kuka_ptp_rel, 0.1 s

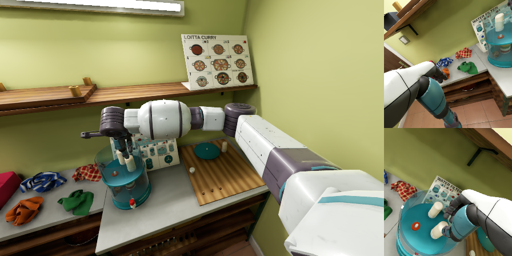R joints 91 35 -83 106 47 -91 87, 722 -69 314, 0 1 -100, 95 -31 0, 19, tips 21 38 153, 34 78 154, 9 78 154. L joints 22 64 -8 129 50 -81 38, 550 372 287, 0 0 -100, -100 0 0, 119, tips 21 13 152, 30 -130 154, 6 -130 154. Torso joints 557. Base. Head -33 31. Camera 119 -49 761, 72 -47 -52, -55 -84 0

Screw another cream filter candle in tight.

R: PTP_REL {A1 -0.08, A2 1.26, A3 0.01, A4 0.36, A5 0.69, A6 3.56, A7 -2.62}
R: GRIP(31.5)
R: SET_thumb({thumb_x 0.0, thumb_y -3.7, thumb_z 0.0})
R: SET_index({index_x 0.4, index_y 3.7, index_z 0.0})
R: SET_middle({middle_x 0.0, middle_y 3.3, middle_z 0.0})
L: PTP_REL {A1 -0.13, A2 0.04, A3 0.09, A4 -0.11, A5 0.06, A6 0.14, A7 -0.08}
